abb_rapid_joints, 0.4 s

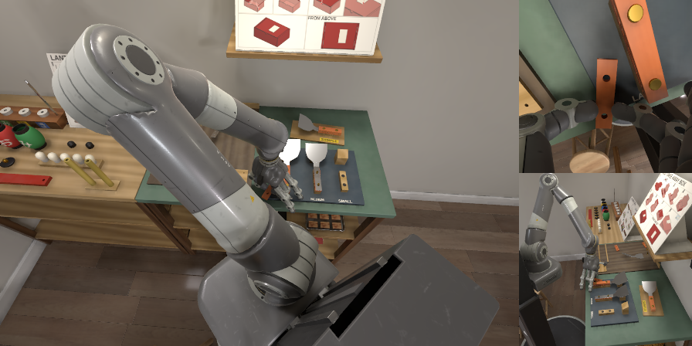R joints -28 38 -70 144 47 46 57, 302 -190 31, -5 -1 -100, -94 -34 5, 15, tips 0 -21 158, 30 108 169, 0 18 160, -30 106 170. Torso joints 734. Base. Head -40 56. Camera -5 111 771, 43 -36 -83, -64 -77 0
MoveAbsJ [-28.1,38.5,-70.0,144.1,47.5,46.2,57.4], vmax, fine, tool0;
g_MoveTo 15.4;
Set_thumb [0.0,-21.1,158.0];
Set_index [30.3,107.9,169.3];
Set_middle [0.0,17.5,160.1];
Set_ring [-30.3,105.8,170.1];
Set_torso [733.7];
Set_base [0.0,0.0,0.0];
Set_head [-39.6,55.8];

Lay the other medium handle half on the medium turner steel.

MoveAbsJ [-28.7,38.3,-70.8,144.0,46.5,46.6,57.9], vmax, fine, tool0;
g_MoveTo 0.8;
Set_thumb [0.0,-18.3,156.8];
Set_index [30.3,105.6,170.9];
Set_middle [0.0,13.6,158.3];
Set_ring [-30.3,105.3,170.3];
